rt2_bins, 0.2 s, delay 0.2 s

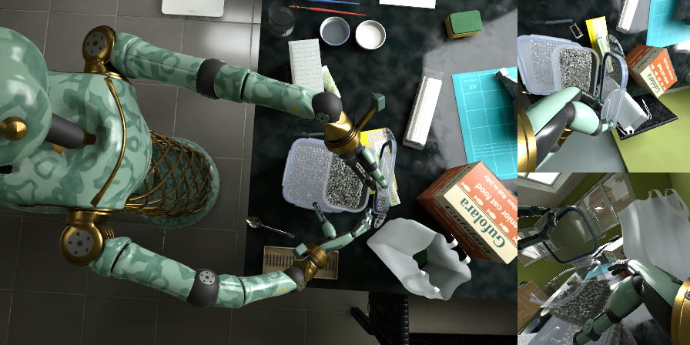R 583 -84 171, 5 96 -26, 100 -5 1, 81, tips 13 -22 97, 18 100 97, 4 101 98. L 627 -41 323, 71 -70 -3, 4 -1 100, 0, tips 12 -35 104, 18 -48 104, 3 -45 105. Camera 399 -117 1083, -2 11 -99, 100 6 -1

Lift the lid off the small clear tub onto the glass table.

0 113 103 131 128 128 128 0 128 128 128 128 128 128 128 128 128 128 128 128 128 128 128 255 128 128 128 128 128 128 128 128 128
